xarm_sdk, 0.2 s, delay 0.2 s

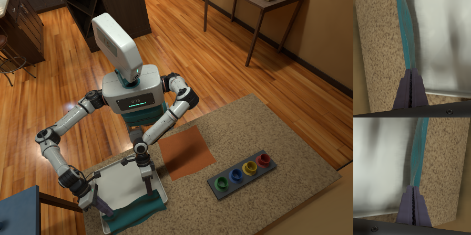R 647 -218 93, 47 32 -82, 82 19 55, 2. L 603 -19 94, 57 -9 -82, -81 -20 -55, 2. Base. Camera 842 141 995, -58 6 -81, 22 97 -8
right.set_servo_cartesian([647.0, -217.6, 92.9, 146.3, -10.1, 109.4])
right.set_gripper_position(14)
left.set_servo_cartesian([602.7, -19.2, 94.3, -146.2, -10.4, -83.4])
left.set_gripper_position(14)
base.move(0.0, 0.0, 0.0)

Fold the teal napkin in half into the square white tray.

right.set_servo_cartesian([588.6, -231.2, 50.9, 148.5, -10.5, 108.9])
right.set_gripper_position(27)
left.set_servo_cartesian([543.2, -33.1, 51.3, -148.1, -10.4, -83.1])
left.set_gripper_position(33)
